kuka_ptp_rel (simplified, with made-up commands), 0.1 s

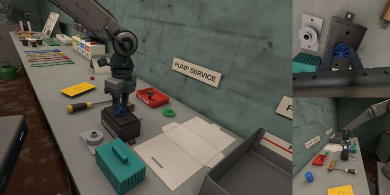R joints 0 18 0 107 0 55 -130, 519 1 92, -1 0 -100, 76 65 0, 34. Torso joints 408. Base. Camera 403 -480 400, 35 82 -46, 93 -35 10

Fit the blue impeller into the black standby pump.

GRIP(55.0)
